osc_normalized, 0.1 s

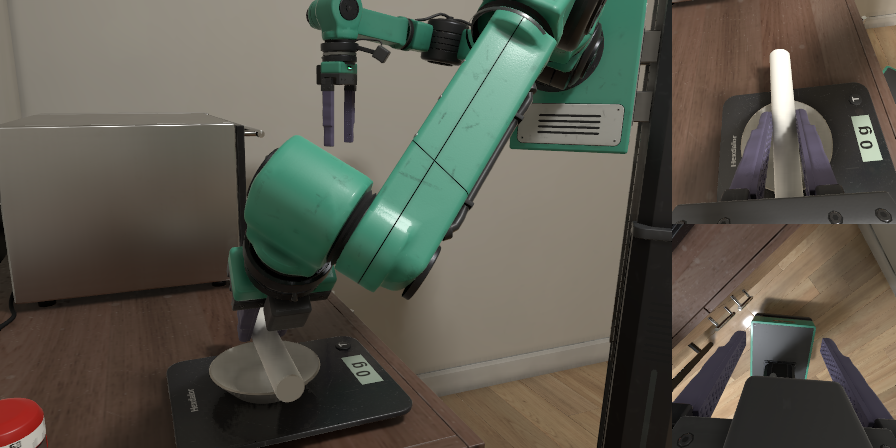R 450 22 979, 0 0 -100, 0 -100 0, 80. L 297 548 837, 49 -51 -70, -72 -69 0, 24. Camera 21 976 1067, 40 -88 -24, -91 -42 0

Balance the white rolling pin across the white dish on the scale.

[0.000, 0.000, 0.000, 0.000, 0.000, 0.000, -1.00, 0.000, -0.002, -0.016, 0.006, 0.004, 0.000, 1.00]
